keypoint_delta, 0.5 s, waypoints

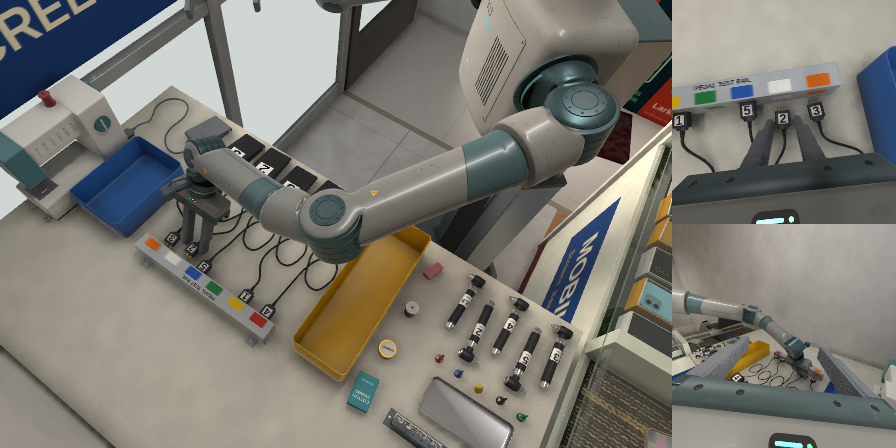R -196 565 810, 9 13 -99, -99 14 -7, 128. L -278 941 453, -23 91 -34, -83 0 56, 38. Camera 966, 5 87 48, 100 -6 0

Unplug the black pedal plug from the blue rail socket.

R498501499501501499501501499 L501500505495500507509500497
